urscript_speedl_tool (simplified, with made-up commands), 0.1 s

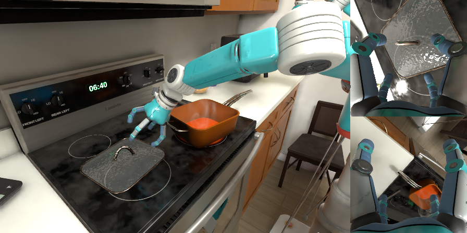R 474 103 845, 0 100 0, -72 0 -70, 126, tips 0 -73 123, 72 0 123, 0 72 123, -72 0 123. L -111 329 544, -60 80 8, 38 19 90, 92, tips 0 53 123, 53 0 123, 0 -53 123, -53 0 123. Camera 442, -1 45 89, 100 2 0

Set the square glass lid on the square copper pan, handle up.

right: speedl(in_tool([-0.003, 0.000, 0.001, 0.00, 0.00, 0.00]), a=5)
right: rq_move(0)
right: set_thumb([0.000, 0.000, 0.000])
right: set_index([0.000, 0.000, 0.000])
right: set_middle([0.000, 0.000, 0.000])
right: set_ring([0.000, 0.000, 0.000])
left: speedl(in_tool([0.035, -0.025, 0.081, 0.00, 0.00, 0.00]), a=5)
left: rq_move(68)
left: set_thumb([0.000, 0.000, 0.000])
left: set_index([0.000, 0.000, 0.000])
left: set_middle([0.000, 0.000, 0.000])
left: set_ring([0.000, 0.000, 0.000])
